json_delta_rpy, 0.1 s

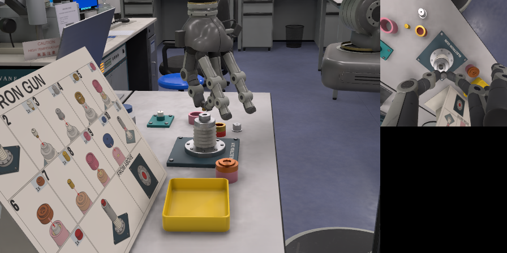R 387 498 132, 0 0 -100, -80 61 0, 11, tips 0 -18 176, 30 113 166, 0 16 178, -30 112 167. Camera 109 1430 427, 30 -89 -34, -95 -31 -2

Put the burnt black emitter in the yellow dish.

{"arm": {"position": {"x": -5.6, "y": 20.6, "z": 1.2}, "grip": 0.00, "index": {"index_x": 0.0, "index_y": -4.4, "index_z": 3.1}, "ring": {"ring_x": 0.0, "ring_y": -2.1, "ring_z": 1.7}}}
